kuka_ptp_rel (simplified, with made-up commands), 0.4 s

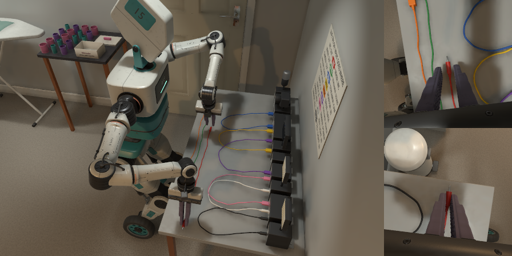R joints 93 86 -106 116 -110 88 -57, 352 -489 36, -1 -29 -96, -100 1 0, 9. L joints 107 14 -115 111 -81 82 1, 357 98 60, 1 29 -96, 100 -2 1, 23. Torso joints 285. Base. Camera 545 -1128 1159, -17 72 -68, 98 21 -2

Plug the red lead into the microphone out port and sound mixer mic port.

R: PTP_REL {A1 0.18, A2 1.16, A3 0.62, A4 -1.10, A5 0.17, A6 0.01, A7 -2.38}
R: GRIP(0.0)
L: PTP_REL {A1 -0.34, A2 -1.49, A3 0.60, A4 -1.28, A5 0.48, A6 0.33, A7 -0.10}
